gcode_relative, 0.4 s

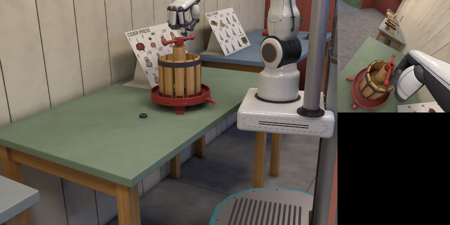R 457 -95 1033, 3 13 -99, 49 86 13, 0, tips 30 63 114, 25 66 176, 9 62 106, -14 57 94, -32 55 85. Base. Camera -25 1487 1302, 31 -89 -34, -95 -32 -3

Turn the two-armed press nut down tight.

G91 G1 X-37.6 Y34.4 Z-0.6
M100 (index) 0.3 1.1 0.7
